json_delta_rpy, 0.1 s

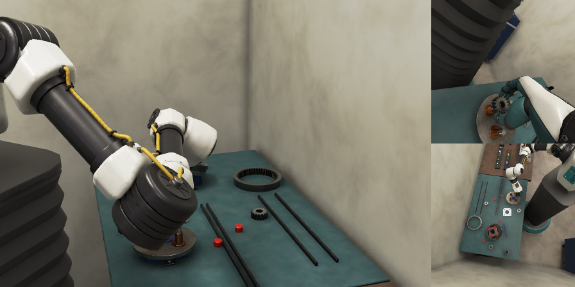R 267 -242 953, 0 2 -100, 3 100 2, 35, tips 15 22 124, 24 72 125, 6 72 125, -10 43 56, -22 42 51. Base. Camera -608 -856 1491, 84 44 -33, 46 -89 -1

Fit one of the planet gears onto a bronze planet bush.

{"arm": {"position": {"x": 1.4, "y": -0.1, "z": -4.2}, "rotation": {"roll": 0.1, "pitch": 0.0, "yaw": -0.3}, "grip": 0.21}}
